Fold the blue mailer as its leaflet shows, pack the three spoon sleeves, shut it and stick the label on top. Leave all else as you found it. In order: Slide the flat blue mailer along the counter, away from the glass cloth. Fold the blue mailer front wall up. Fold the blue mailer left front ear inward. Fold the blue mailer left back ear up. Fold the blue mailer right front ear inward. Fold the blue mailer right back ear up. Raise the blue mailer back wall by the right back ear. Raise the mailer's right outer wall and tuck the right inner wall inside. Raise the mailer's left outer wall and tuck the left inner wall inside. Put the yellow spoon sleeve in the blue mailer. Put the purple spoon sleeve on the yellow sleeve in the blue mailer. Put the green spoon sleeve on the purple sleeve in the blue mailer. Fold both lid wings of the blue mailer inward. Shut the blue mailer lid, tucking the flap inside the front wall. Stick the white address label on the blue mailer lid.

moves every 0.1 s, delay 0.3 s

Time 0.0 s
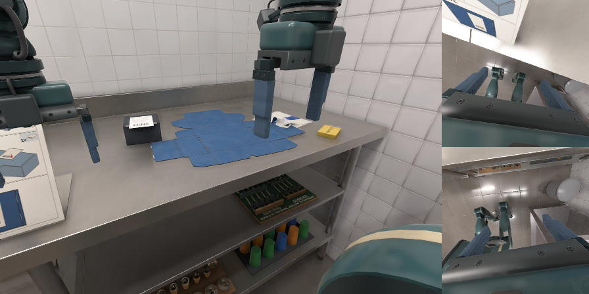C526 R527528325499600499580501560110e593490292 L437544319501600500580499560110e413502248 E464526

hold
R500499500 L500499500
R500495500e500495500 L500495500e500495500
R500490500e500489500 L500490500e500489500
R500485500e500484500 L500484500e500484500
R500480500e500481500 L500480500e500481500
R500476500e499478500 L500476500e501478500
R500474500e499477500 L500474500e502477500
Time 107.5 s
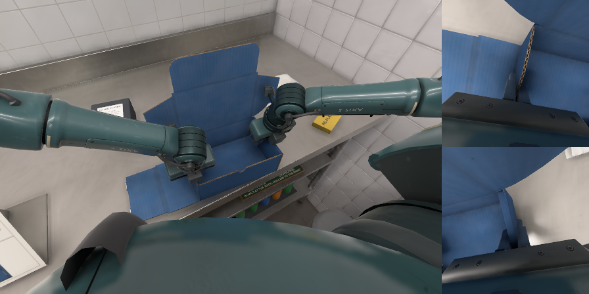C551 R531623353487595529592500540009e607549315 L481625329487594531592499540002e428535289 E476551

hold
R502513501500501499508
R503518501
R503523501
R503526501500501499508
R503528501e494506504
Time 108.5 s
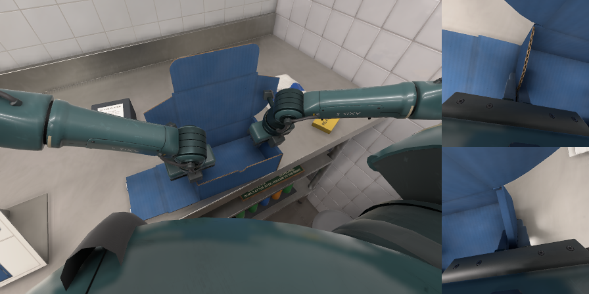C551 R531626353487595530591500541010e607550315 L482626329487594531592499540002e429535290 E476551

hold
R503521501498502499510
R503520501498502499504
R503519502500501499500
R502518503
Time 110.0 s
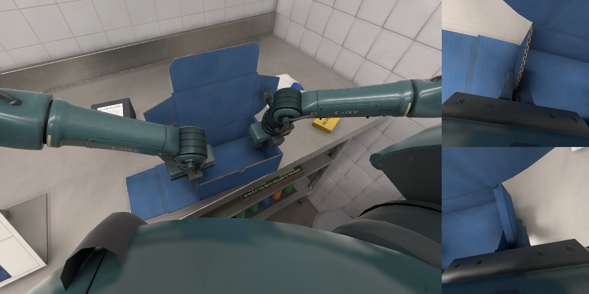C551 R531626352488596527592500540009e606550315 L482625328487594531592500540020e428534289 E476551

R500506501 L500489502494500498500
L502490501491500496518
L505490496489500495500
L509490490488499495500
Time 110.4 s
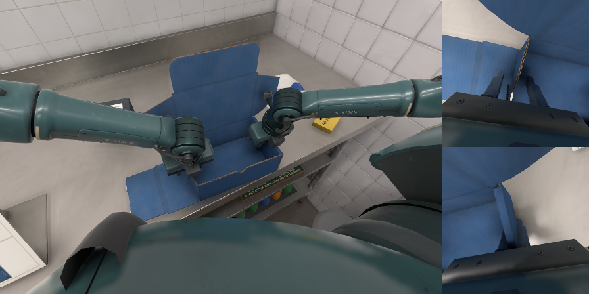C551 R531626352488596527592500540009e606550315 L481620329488595529592500539056e427531288 E476551

L512493484492499497500
L514496482
L519499491
L525500504
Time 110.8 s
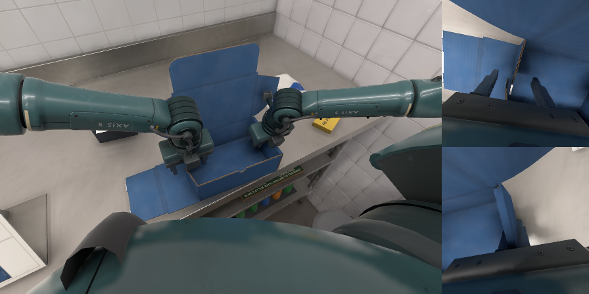C551 R531626352488596527591500540009e606550315 L483615327494599514592500540070e425531288 E476551

L535501515
L540501518
L529500513
L509500504
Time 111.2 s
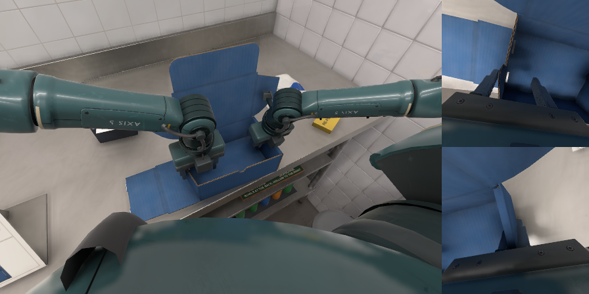C551 R531626352488596527591500540009e606550315 L490614324494599513592500540070e430531289 E476551

L481498493e481490497
L463493485
L467481487
L480471492
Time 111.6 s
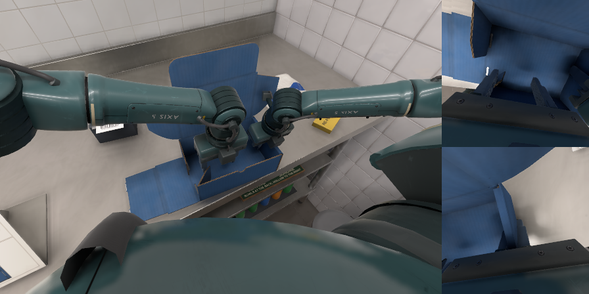C551 R531626352488596527591500540009e606550315 L501614328494599513592500540070e438532291 E476551

L478470491499500500500
L464476485
L453488480
L450499480499500499493
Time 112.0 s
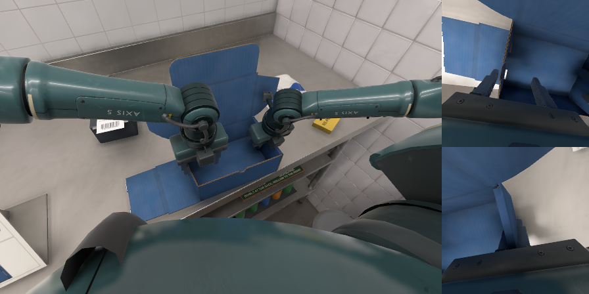C551 R531627352488596527591500540009e606550315 L489606323494599513592500540070e425524287 E476551

L450513483497500497500
L452524489496500495489
L455532492495501494500
L458533495495501494495e471520478
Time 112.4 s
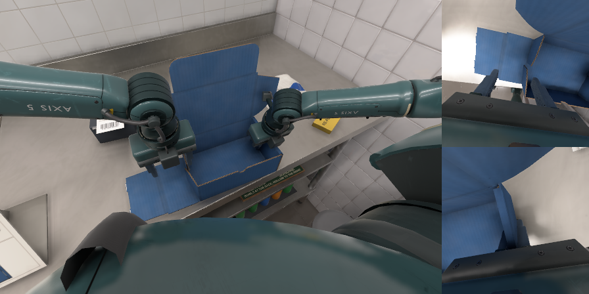C551 R531627352488596527591500540009e606550315 L470602315496599513592499540063e406521277 E476551

L465530497495500494500
L472524498496500495500
L484514499
hold
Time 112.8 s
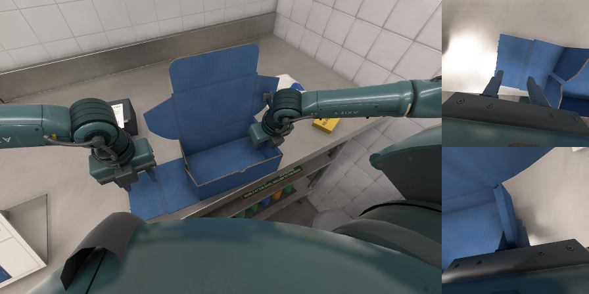C551 R531626352488596527591500540009e606550315 L451614312504600506592494539050e393529268 E476551

hold
hold
hold
hold
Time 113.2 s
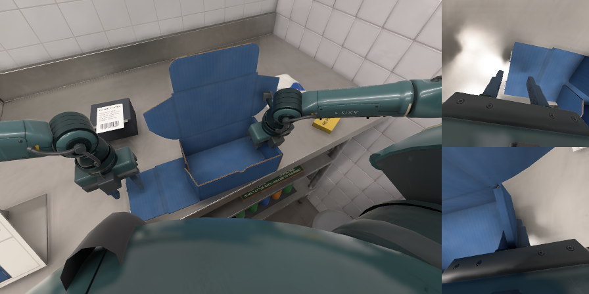C551 R531626352488596527591500540009e606550315 L446619312508600504591491539050e390532265 E476551

L500499500
hold
hold
hold
L509500498499482496504
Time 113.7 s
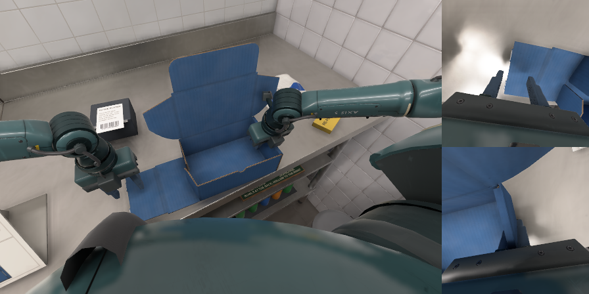C551 R531626352488596527592500540009e606550315 L446618311508600504591491539050e390532265 E476551

L518501495498465493510
L526501491497457491500
L530501490497457491507e501504502
L534501489496456490500e503504504
L536501488495457490506
